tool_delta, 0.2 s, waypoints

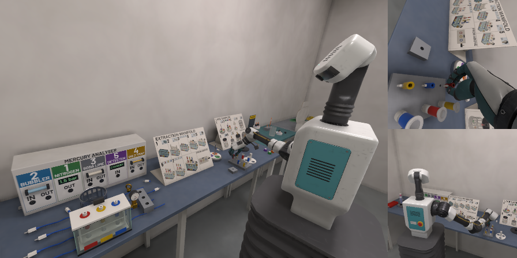R 356 617 1234, -7 94 33, -98 0 -21, 6, tips 15 38 124, 24 57 125, 6 59 125, -10 43 56, -22 42 51. Base. Camera 685, 2 33 95, 100 -7 0

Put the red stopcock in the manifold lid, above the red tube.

R488549449501501501494t501510497i499494498m500495498r500500500l500500500 B500500500
